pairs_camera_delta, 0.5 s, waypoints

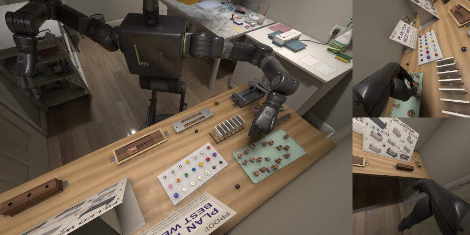R -547 -132 657, 0 59 81, -15 80 -58, 96, tips 15 -12 123, 21 106 124, 4 106 125, -13 107 122, -28 104 102. L 325 63 683, -4 64 76, 54 -63 56, 3, tips 15 -33 124, 16 -58 126, 7 -45 63, -10 -41 57, -22 -41 52. Base. Camera 694, 0 -59 -81

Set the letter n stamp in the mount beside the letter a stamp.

R: position x=+0 y=+0 z=+0 rotation rx=+0.0 ry=+0.1 rz=+0.0 thumb thumb_x=+0 thumb_y=+0 thumb_z=+0 index index_x=+0 index_y=+0 index_z=+0 ring ring_x=+0 ring_y=+0 ring_z=+0 | L: position x=-154 y=+9 z=-7 rotation rx=-1.5 ry=+20.3 rz=+30.8 grip=-3 thumb thumb_x=+1 thumb_y=-12 thumb_z=-3 index index_x=+2 index_y=+13 index_z=-4 middle middle_x=+0 middle_y=+0 middle_z=+0 ring ring_x=+0 ring_y=-2 ring_z=-1 little little_x=+0 little_y=+0 little_z=+0 | base forward=+0 left=+0 turn_left=+0.0
